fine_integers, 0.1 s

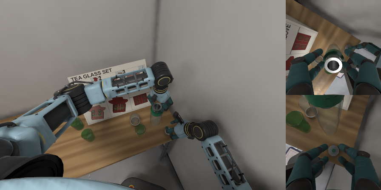R 447 -59 77, 28 45 -85, 85 -52 0, 25, tips 18 -21 131, 19 21 131, -19 20 131, -19 -21 131. L 508 29 183, 10 -4 -99, -42 -91 0, 51, tips 19 34 131, 19 -33 131, -19 -30 130, -19 30 130. Base. Head 16 52. Camera 148 0 723, 58 18 -80, 28 -96 -2
44693,-5930,7717,-24314,-13613,-6994,2518,1827,-2064,13091,1857,2074,13078,-1857,2022,13068,-1857,-2056,13078,50766,2882,18311,30460,-6692,1615,5143,1871,3437,13092,1857,-3326,13095,-1857,-2971,13042,-1857,2952,13012,0,0,0,2840,9074

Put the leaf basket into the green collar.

44979,-5634,6906,-24313,-13610,-6989,2554,1828,-2086,13097,1857,2111,13087,-1857,2059,13077,-1857,-2093,13088,50784,2964,18187,30535,-6470,1605,5602,1871,3643,13086,1857,-3605,13089,-1857,-3071,13042,-1857,3052,13012,-23,0,2,2846,9075
